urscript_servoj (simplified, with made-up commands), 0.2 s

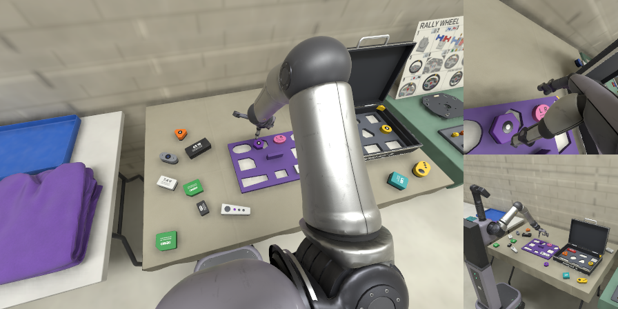R joints 125 6 -2 95 93 27 -55, 556 -263 97, 0 1 -100, 63 -77 0, 78, tips 13 -7 104, 20 82 106, 5 86 105, -8 34 55. Torso joints 744. Base. Head -14 57. Camera 119 -19 663, 52 -13 -84, -25 -97 0
servoj([2.1842, 0.0973, -0.0311, 1.6607, 1.6222, 0.4647, -0.9651])
rq_move(9)
set_thumb([0.013, -0.007, 0.104])
set_index([0.020, 0.082, 0.106])
set_middle([0.005, 0.086, 0.105])
set_ring([-0.008, 0.034, 0.055])
set_torso([0.744])
set_base([0.000, 0.000, 0.0000])
set_head([-0.2502, 0.9993])

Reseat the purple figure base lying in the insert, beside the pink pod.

servoj([2.1476, 0.0642, -0.0154, 1.6575, 1.6587, 0.5191, -0.8889])
rq_move(39)
set_thumb([0.013, -0.001, 0.104])
set_index([0.020, 0.078, 0.105])
set_middle([0.005, 0.077, 0.105])
set_ring([-0.008, 0.034, 0.054])
